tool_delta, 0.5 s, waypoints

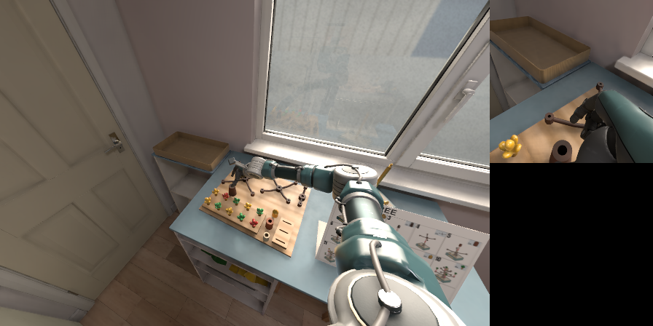R -61 597 578, -47 88 -3, -5 0 100, 38, tips 15 10 124, 15 83 126, 6 44 74, -10 40 67, -22 39 60. Base. Head -30 40. Camera 1614, 0 64 76, 100 0 0

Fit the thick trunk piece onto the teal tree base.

R494498524499502502501t500500500i500500500m500500499r500500500l500499500 B500500500
